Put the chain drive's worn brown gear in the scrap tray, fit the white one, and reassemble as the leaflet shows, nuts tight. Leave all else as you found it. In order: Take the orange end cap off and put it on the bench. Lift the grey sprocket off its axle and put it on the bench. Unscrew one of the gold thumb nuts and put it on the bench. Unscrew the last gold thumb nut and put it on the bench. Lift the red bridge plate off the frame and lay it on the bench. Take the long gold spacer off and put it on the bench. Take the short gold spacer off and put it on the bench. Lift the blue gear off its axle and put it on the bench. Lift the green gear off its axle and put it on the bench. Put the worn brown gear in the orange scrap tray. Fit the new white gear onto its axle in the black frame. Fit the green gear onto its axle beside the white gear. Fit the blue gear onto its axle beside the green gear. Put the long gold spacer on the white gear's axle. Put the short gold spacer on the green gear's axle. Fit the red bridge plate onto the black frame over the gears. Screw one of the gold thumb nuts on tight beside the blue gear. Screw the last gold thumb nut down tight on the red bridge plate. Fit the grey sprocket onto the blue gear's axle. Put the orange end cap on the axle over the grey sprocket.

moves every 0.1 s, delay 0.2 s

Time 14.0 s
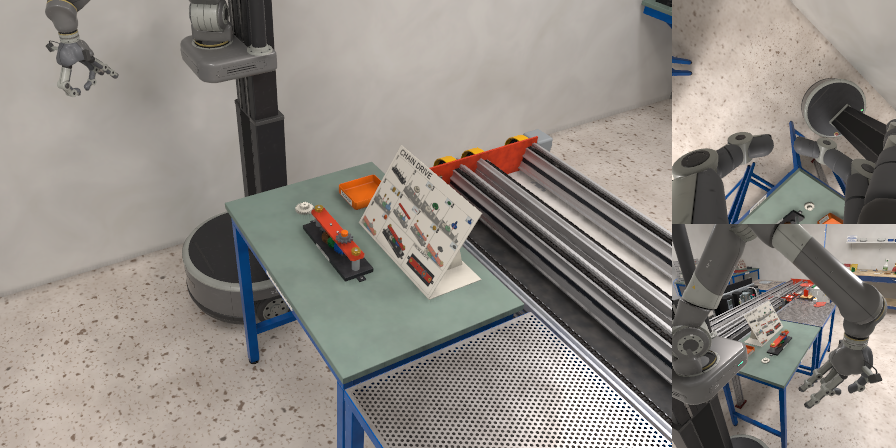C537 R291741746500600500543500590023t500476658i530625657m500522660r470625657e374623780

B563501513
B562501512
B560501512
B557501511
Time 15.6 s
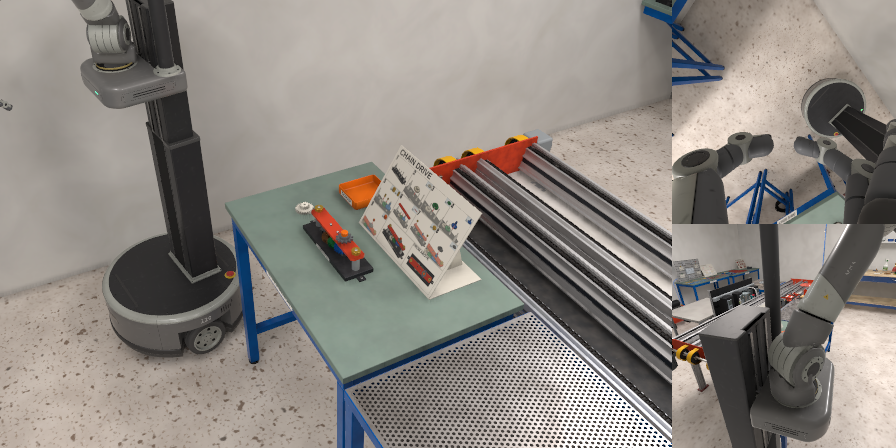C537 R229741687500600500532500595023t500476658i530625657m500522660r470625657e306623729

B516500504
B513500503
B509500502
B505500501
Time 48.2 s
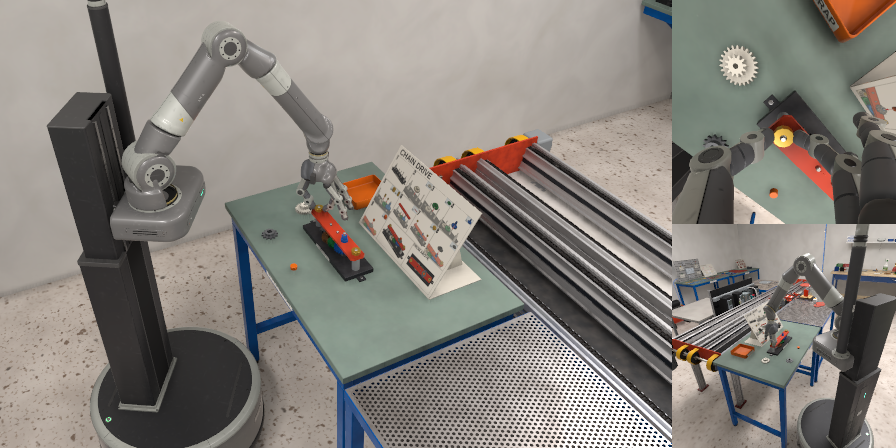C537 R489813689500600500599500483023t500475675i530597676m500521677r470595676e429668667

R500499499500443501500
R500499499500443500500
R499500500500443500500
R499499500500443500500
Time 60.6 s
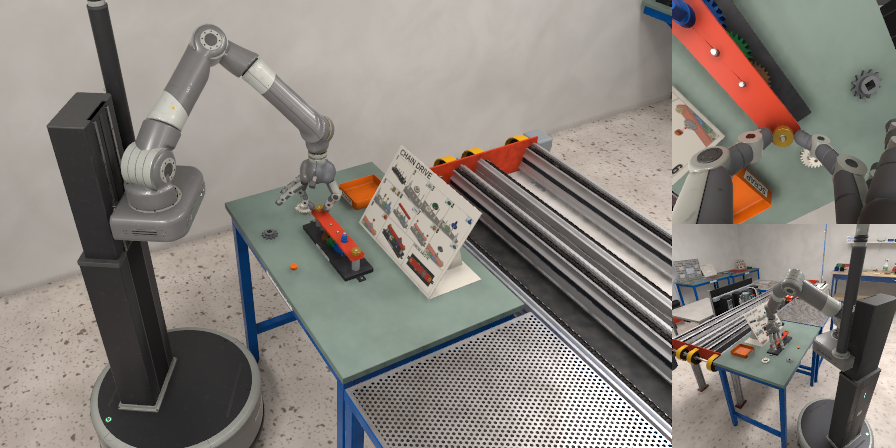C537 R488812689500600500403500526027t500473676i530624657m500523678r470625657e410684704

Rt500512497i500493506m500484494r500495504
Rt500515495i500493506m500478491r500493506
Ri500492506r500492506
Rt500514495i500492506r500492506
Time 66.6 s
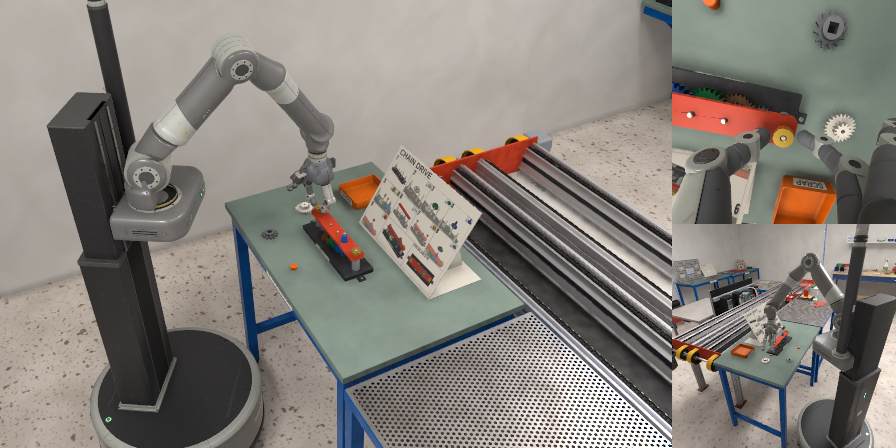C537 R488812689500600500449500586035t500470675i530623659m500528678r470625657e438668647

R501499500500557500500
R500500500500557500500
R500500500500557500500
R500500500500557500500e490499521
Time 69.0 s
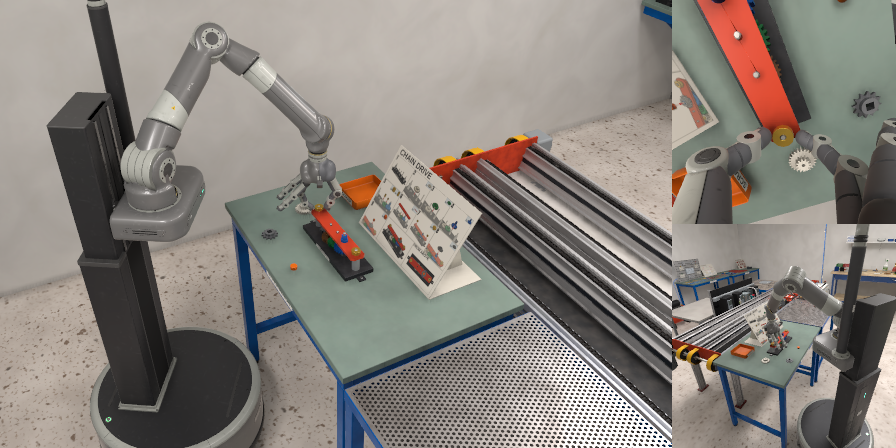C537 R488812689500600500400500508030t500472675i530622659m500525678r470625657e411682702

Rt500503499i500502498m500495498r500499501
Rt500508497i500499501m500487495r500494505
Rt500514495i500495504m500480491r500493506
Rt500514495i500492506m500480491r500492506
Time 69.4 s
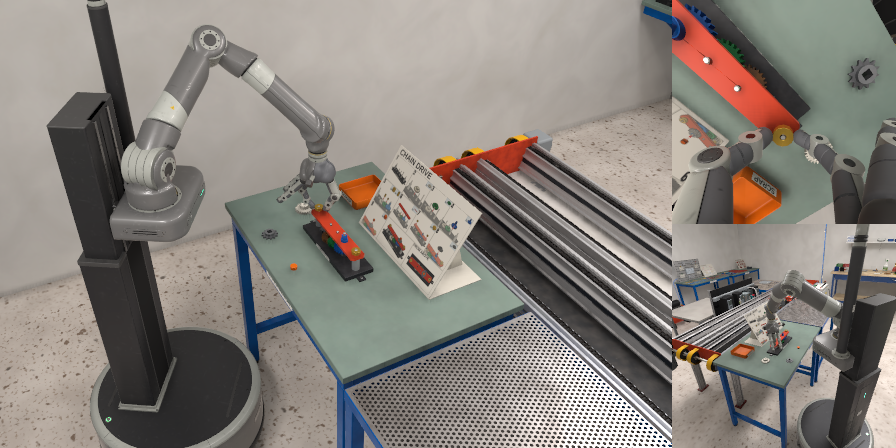C537 R488812689500600500405500532026t500473676i530622659m500522679r470625657e410684705

R501500499t500514495i500491507m500479492r500492506
Ri500492506r500492506
Ri500492505r500492505
Rr500492505
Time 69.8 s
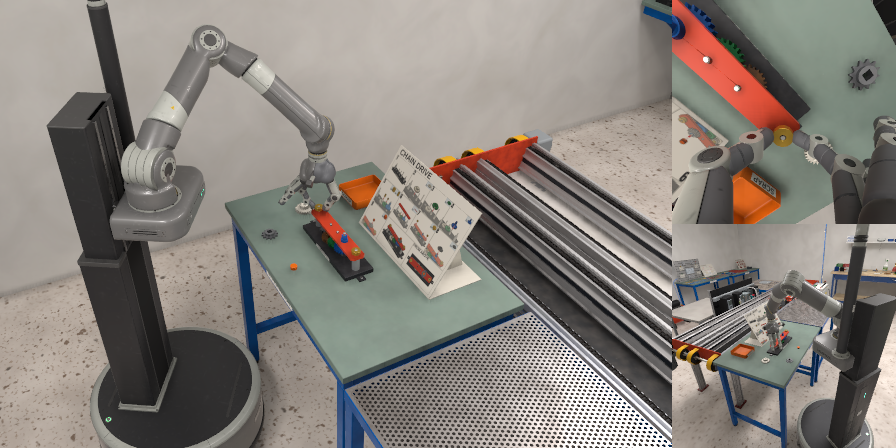C537 R488812689500600500405500531023t500475675i530614665m500521677r470616664e410685705

Rt500513496i500496503r500492505
R500499499500499499500i500494504r500492505
R500499499500483499500i500495503r500492505
R500500498500460500500i500500499r500493504
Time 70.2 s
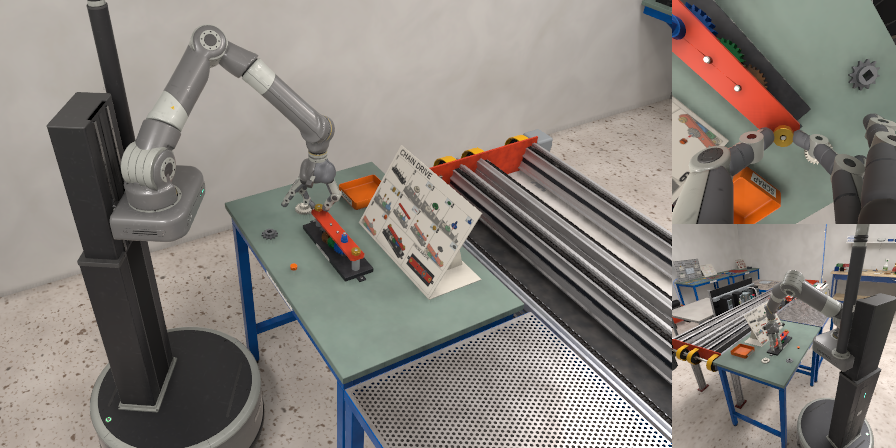C537 R488812689500600500405500531023t500475675i530607671m500521678r470606670e410685705

R500500498500447500500i500501499
R500499499500444500500i500498501r500498501
R500499499500444500500i500495503r500499500
R501500499500444500500
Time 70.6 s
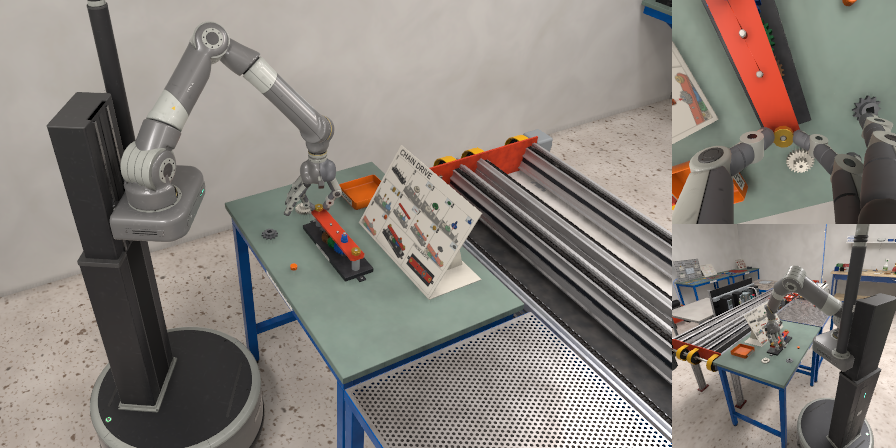C537 R488812689500600500402500481023t500475675i530604672m500521678r470598675e413679698

R500500499500444500500
R500499499500444500500i500499500r500498501
R500499499500444500500
R500500499500444500500
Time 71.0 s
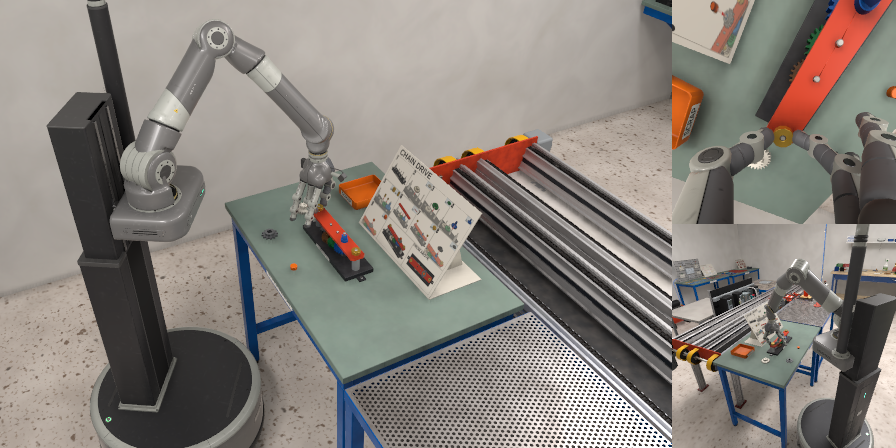C537 R488812689500600500451500413023t500475675i530599675m500520678r470597676e418673688

R500500499500444500500i500498501
R500499499500444500500
R500499499501444501500
R500500499500444501500
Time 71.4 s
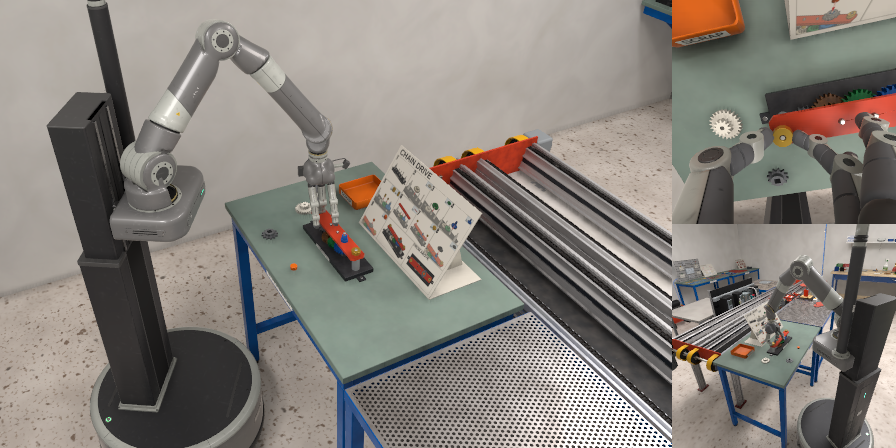C537 R489812689500600500534500406022t500474675i530598675m500520678r470595677e423669678

R500500499500444500500
R500499499500445500500
R500500499500445501500
R500500499500444501500
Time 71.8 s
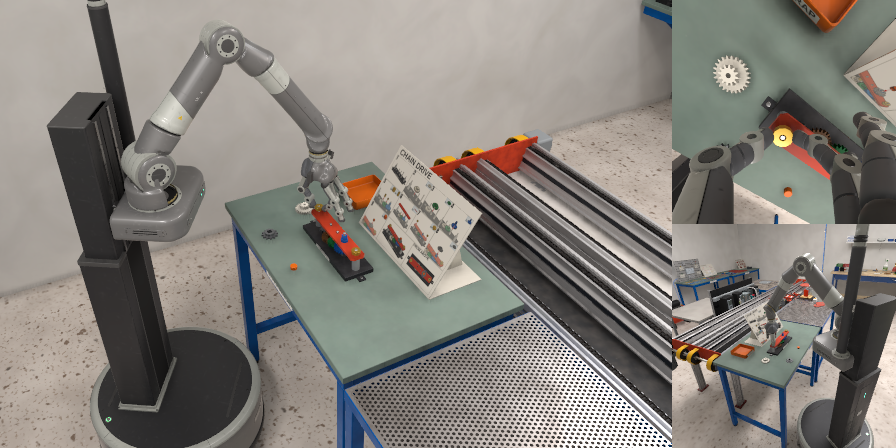C537 R489812689500600500594500466023t500475675i530597676m500520678r470595677e428667669

R499500499500444500500
R499500499500444500500
R499500499500444501500
R500500498500444501500e508501485
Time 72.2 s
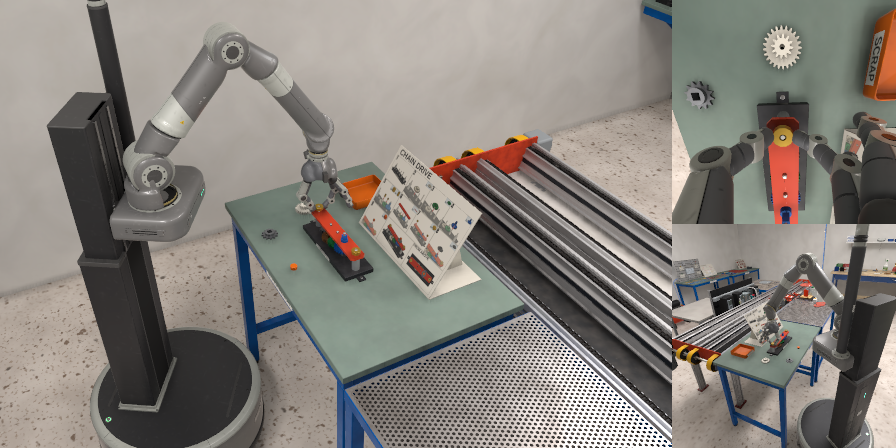C537 R489812689500600500587500549023t500475675i530597676m500520678r470595677e432667661

R500500498500444500500
R500500498500445500500
R500500498500445500500
R500500498500444500500
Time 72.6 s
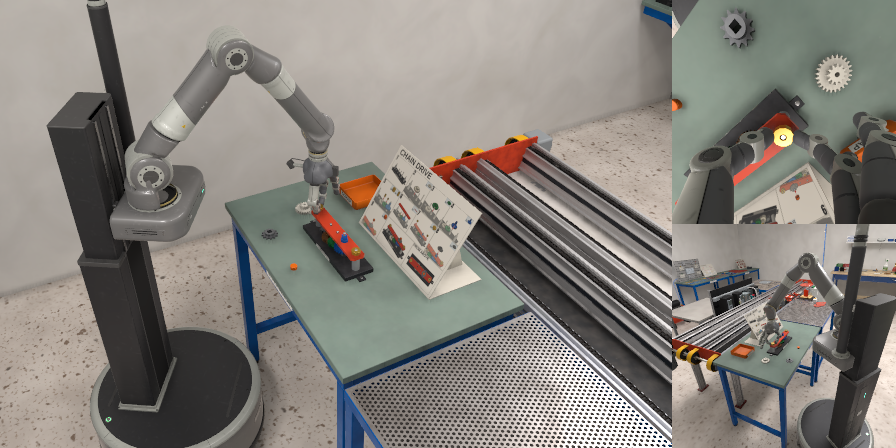C537 R489812689500600500519500598023t500475675i530597676m500521678r470595677e435667654

R500500499499444500500
R500500499499444500500
R500500498500444500500
R500500498500445501500
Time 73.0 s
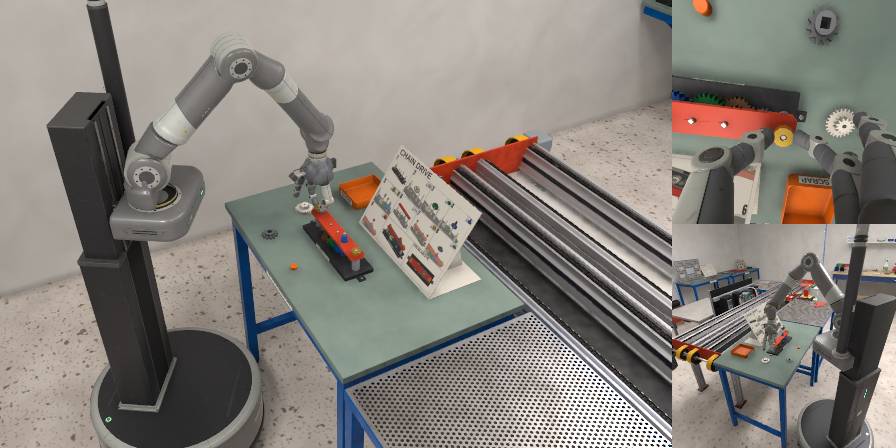C537 R488811689501600500438500579023t500475675i530597676m500521678r470595677e439668646

R500500499500462500500
R500500500500485500500
hold
R500501499
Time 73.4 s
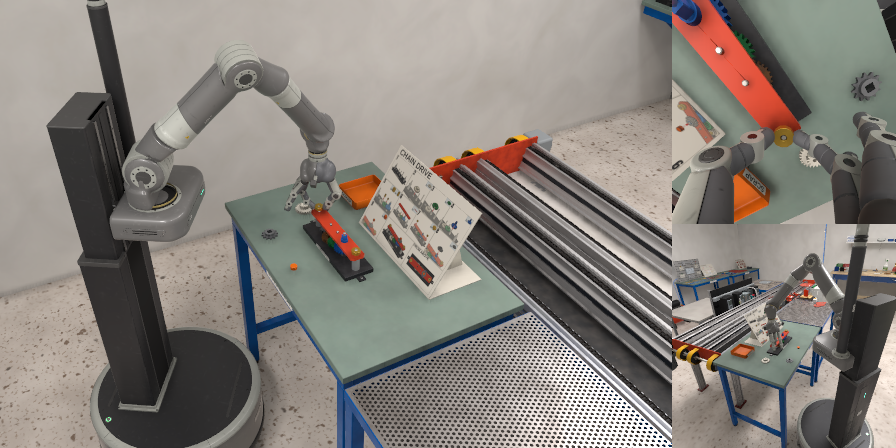C537 R488811689500600500401500515023t500475675i530597676m500521678r470595677e442670639

hold
hold
R500493499
R500484499
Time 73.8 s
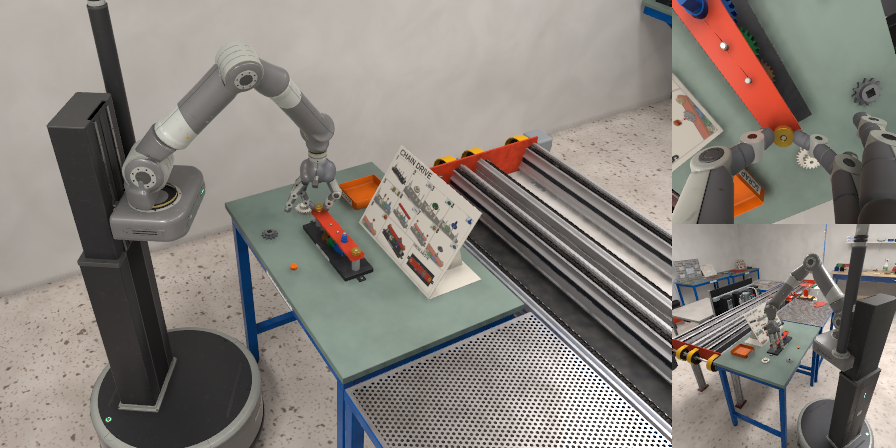C537 R488811689500600500401500512023t500475675i530597676m500521678r470595677e442671638

R500476495
R501472491500502500500
R502476485500513500500
R502483480500526500500
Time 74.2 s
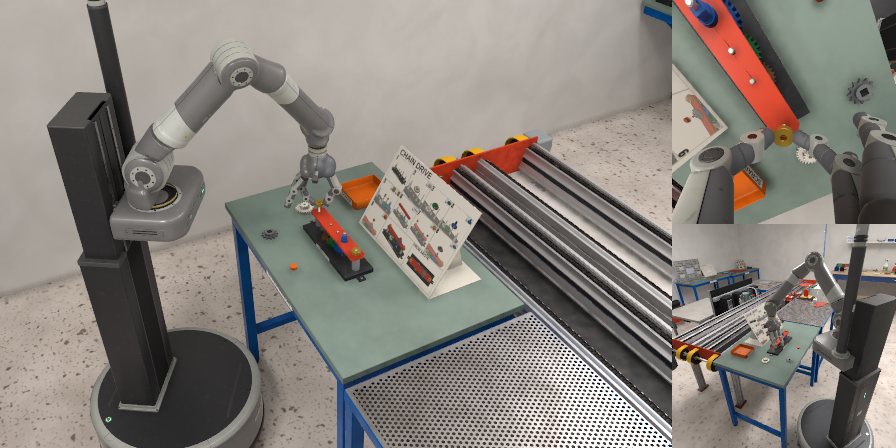C537 R489805688500600500401500513023t500475675i530597676m500521678r470595677e439667637

R502490480500539501500
R503495481500548501500
R503497480499551500500
R503498478499551500500
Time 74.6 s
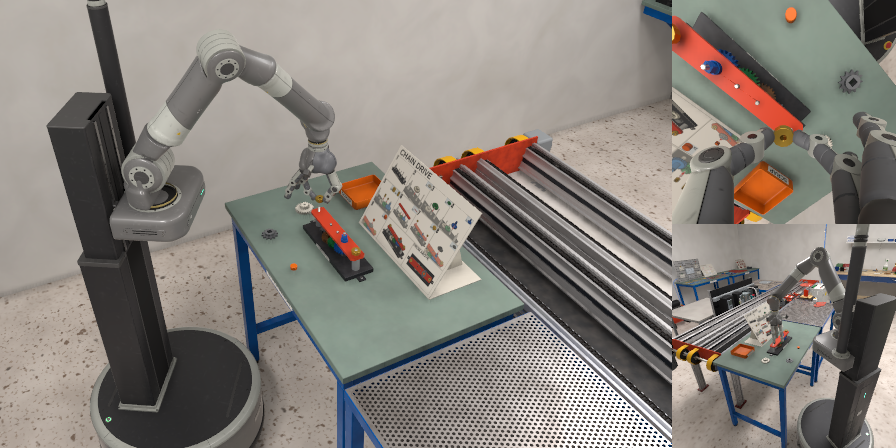C537 R489797680500600500412500548023t500475675i530597676m500521678r470595677e432662634

R502500476500551500500
R503501474500551500500
R504502474500551500500
R503502474500552500500
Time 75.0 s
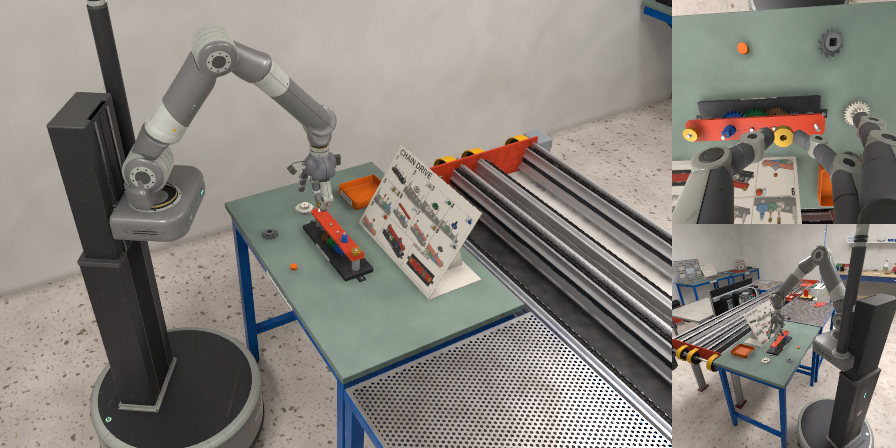C537 R491797670500600500472500596023t500475675i530597676m500521678r470595677e428659636

R503503475500552500500
R503504476500551500500
R503505477500551500500
R502506478499551500500
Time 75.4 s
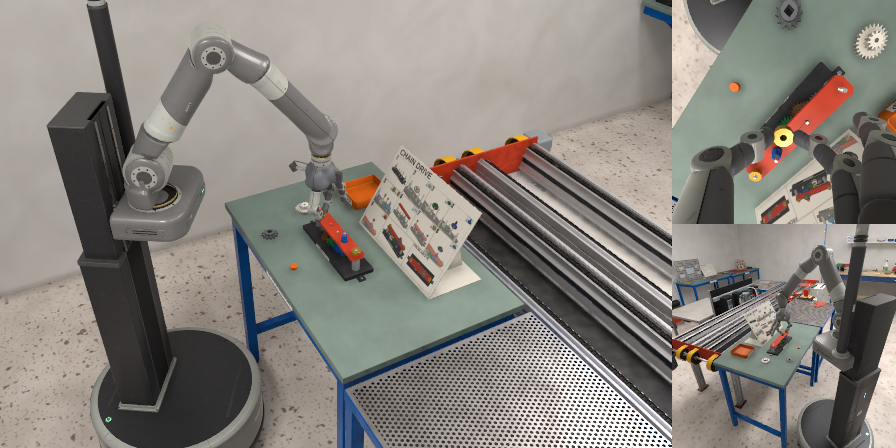C537 R492798659500600500550500587023t500475675i530597676m500521678r470595677e426658637

R502506479499551500500
R503506480500551500500
R503507480500551500500e503504510
R502507481500552500500
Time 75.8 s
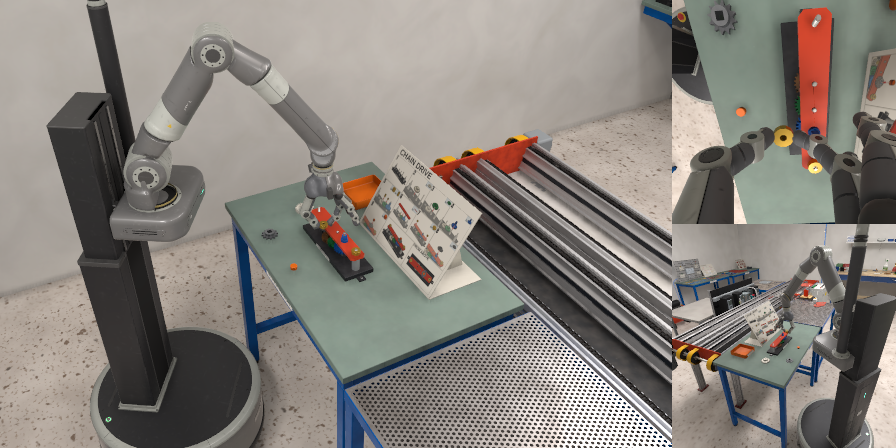C537 R493800649500600499597500526022t500475675i530597676m500521678r470595677e427659640

R502508484500552500500
R502509484500550499500
R502512482499544499500
R502516480499536500500
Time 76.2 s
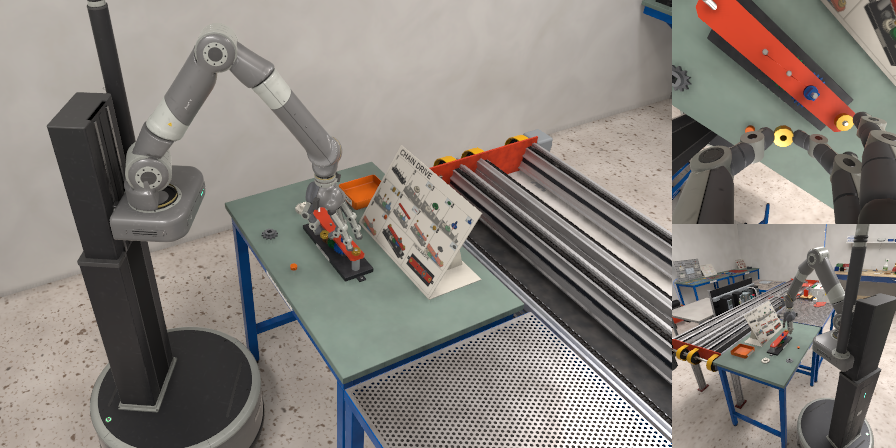C537 R494804641499600500586501448022t500475675i530597676m500521678r470595677e429661644

R503526476500521500500
R503536474
R502541479
R502540488
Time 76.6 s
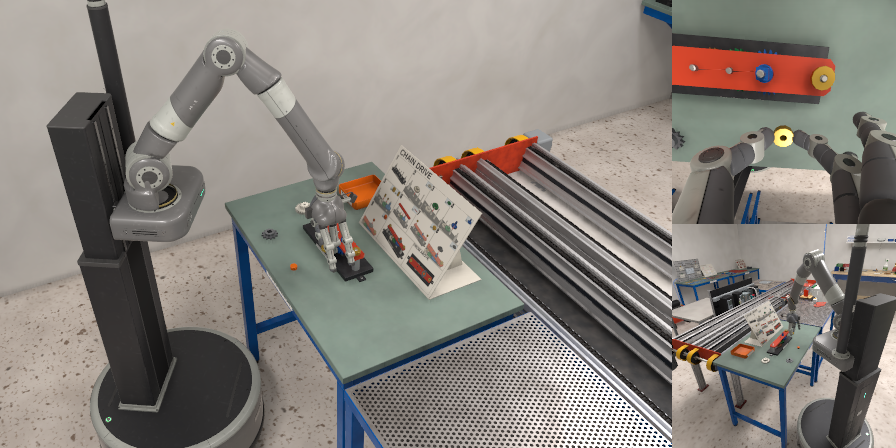C537 R496812632499600500547500412022t500475675i530597676m500521678r470595677e435666646

R501531495
R500520499
R499508500500500499500
hold
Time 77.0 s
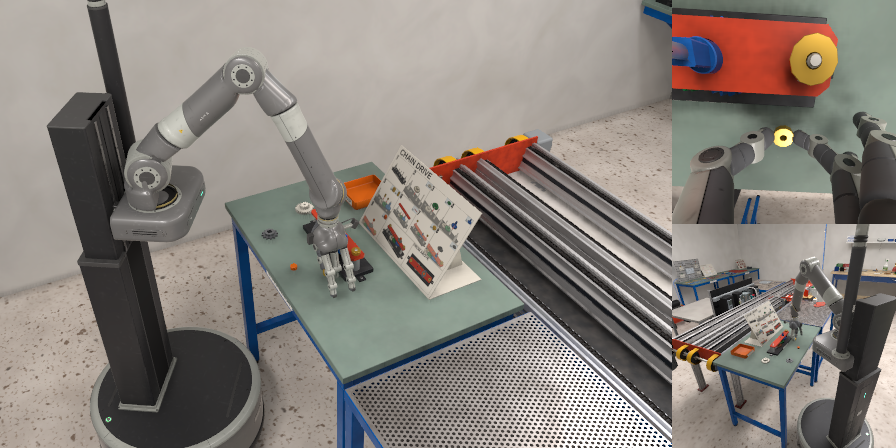C537 R496828626499600500547501412022t500475675i530597676m500521678r470595677e446676641

R500500500
hold
hold
hold
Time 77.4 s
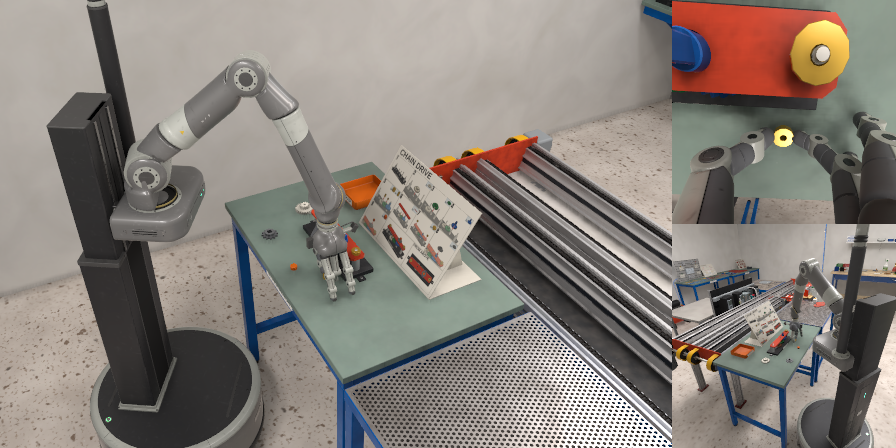C537 R496831626500600500547500412022t500475675i530597676m500521678r470595677e447677641

hold
R499500501
hold
hold
hold
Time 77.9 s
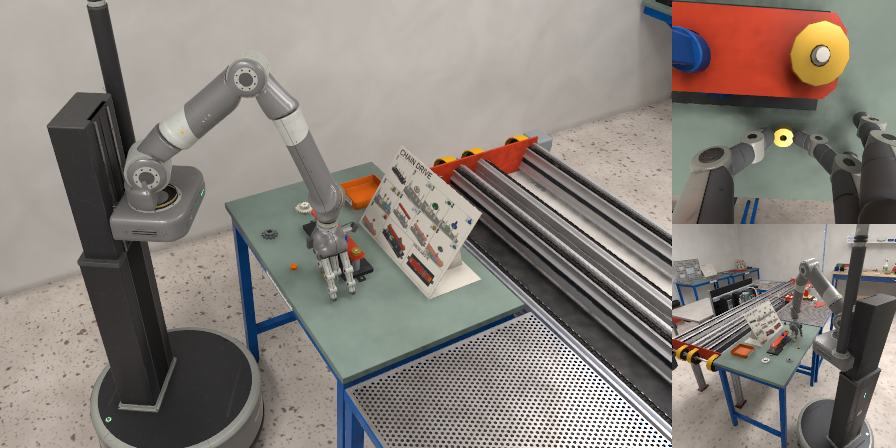C537 R496831626500600500547500412022t500475675i530597676m500521678r470595677e447677641

R500500500500501500500t500507498m500489497
Rt500501500m500499500
Rt500498500m500501500
Rt500497500m500502500
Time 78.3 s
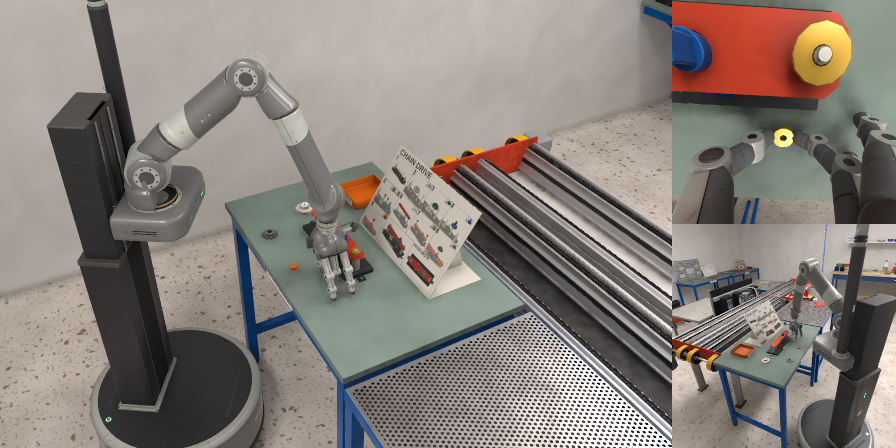C537 R496831626500600500546500411023t500475675i530597676m500521678r470595677e447677641

Rt500496500m500503500
Rm500503500
Ri500504498m500504500r500504498
Ri500515491r500516491
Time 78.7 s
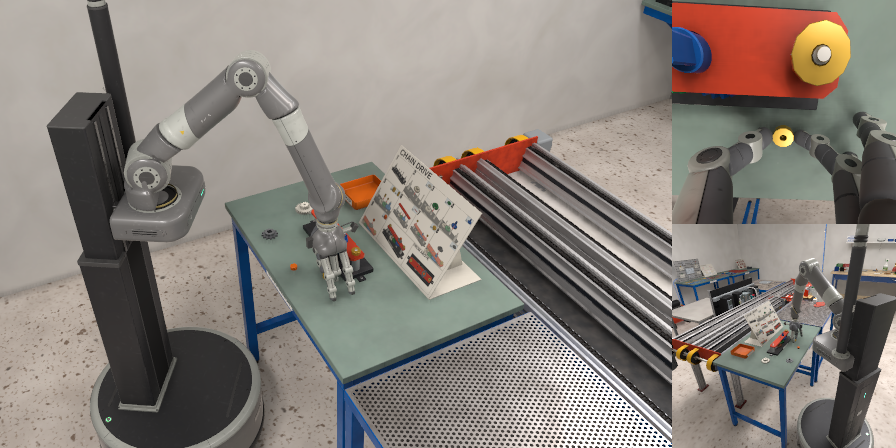C537 R496831626500600500546500411028t500472676i530597676m500524678r470595677e447677641

Ri500520487r500522486
Ri500519487r500521486
R500493500i500514490r500514490
R500480500i500509493r500509494
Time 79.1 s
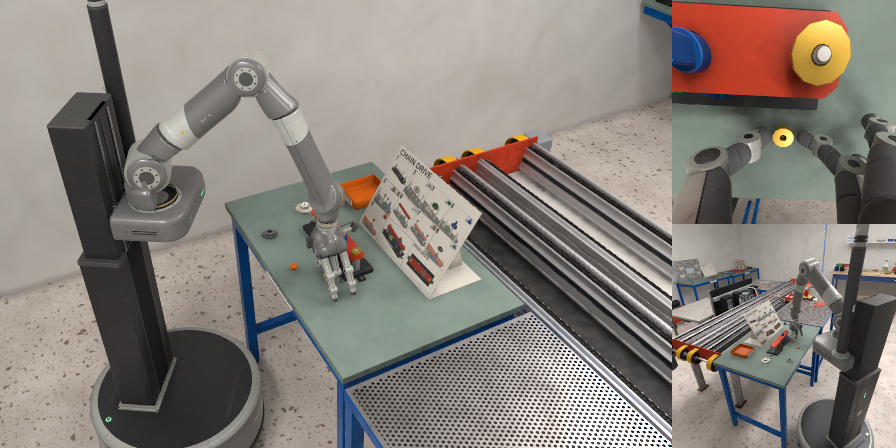C537 R496831626500600500546500411034t500470676i530608669m500527678r470608669e447677641

R504467501i500505496r500505496
R510457504
R514461505500511501500i500502498r500502498
R513475505500530501500i500501499
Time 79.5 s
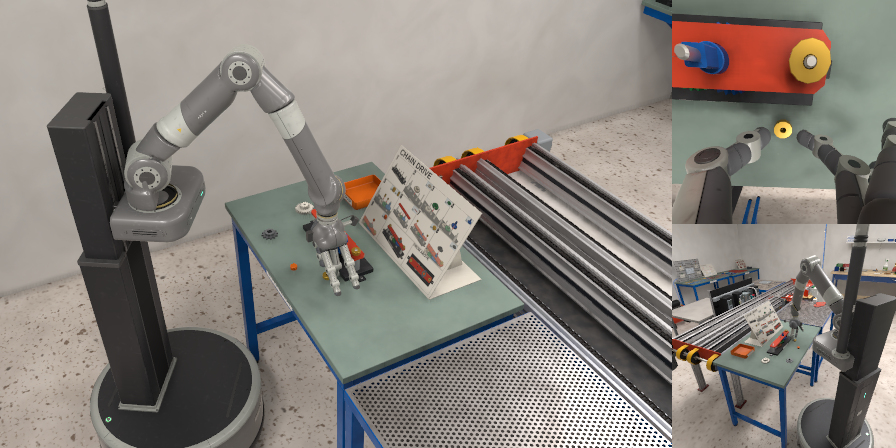C537 R497823626500600500546500411034t500470676i530623659m500527678r470623658e443672642

R512487504500545500500
R510492503500552500500
R510493503500554500500
R510494504500554500500
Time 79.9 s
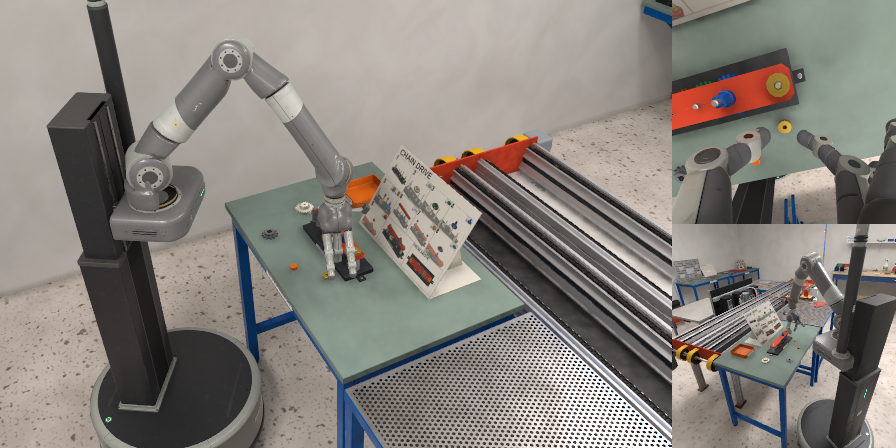C537 R502810628500600500508500400034t500470676i530624657m500527678r470623659e438669649

R512494504500554500500
R512495504500554500500
R513496504500554500500
R513496505500554500500
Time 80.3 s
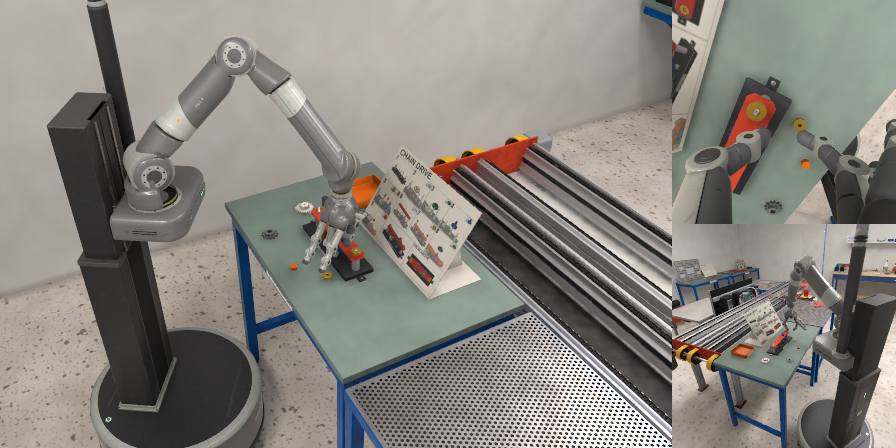C537 R507807630500600500431500428034t500470676i530625657m500527678r470623659e439673660

R513497505500554500500
R514498505499554500500
R513500504499548500500
R511502504500538500500
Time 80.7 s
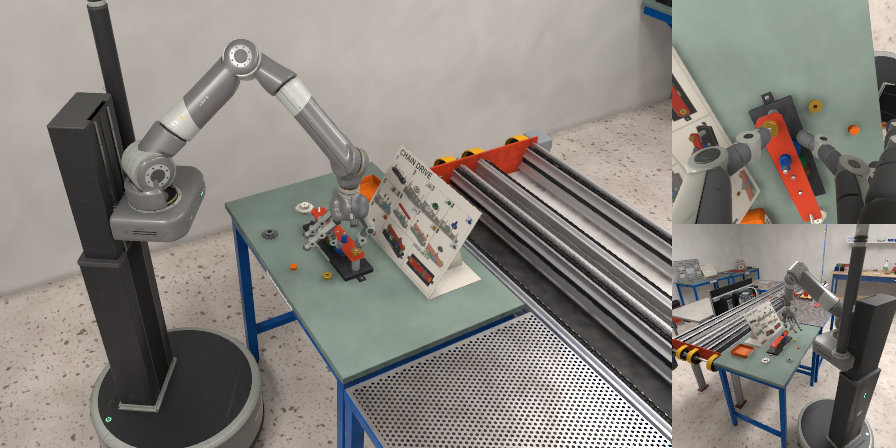C537 R513805632500600501400500503034t500470676i530625657m500527678r470623659e441681672

R507502502500524500500
R503501500500510500500
hold
hold
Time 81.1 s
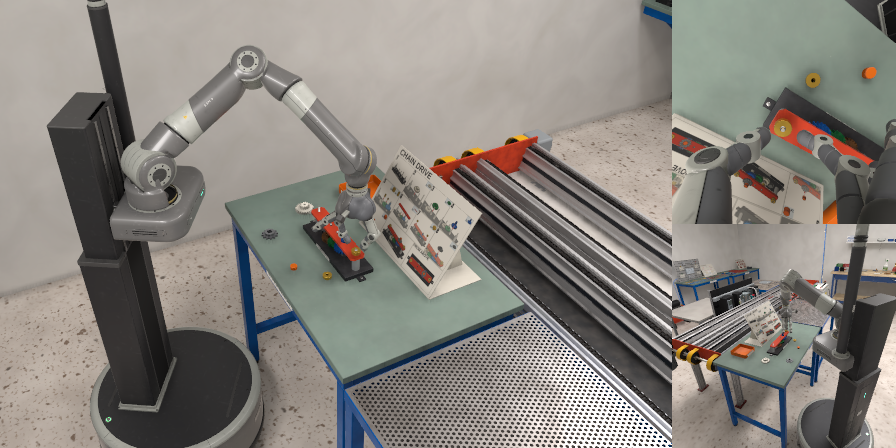C537 R517806634500600500419500558034t500470676i530625657m500527678r470623659e443690680

R499508500
R499514500
R500516500
R500514500500499499500
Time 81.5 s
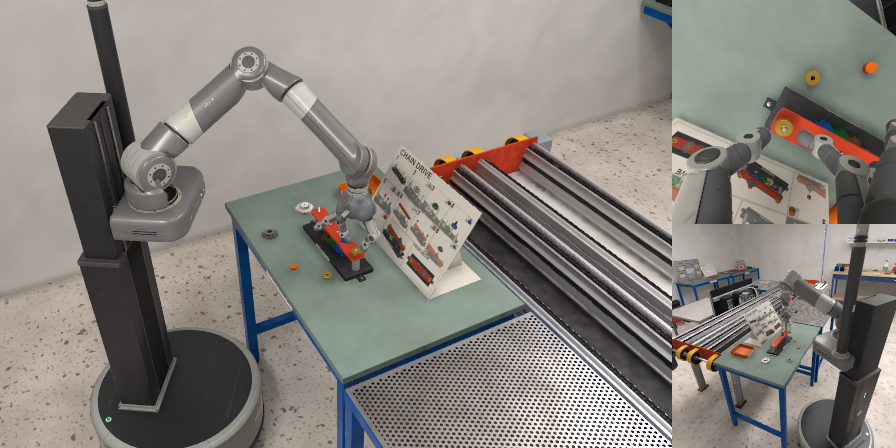C537 R517807634500600500420500560034t500470676i530625657m500527678r470623659e444691680

R500509499
hold
Rm500501500
Rt500504500m500495500r500502498
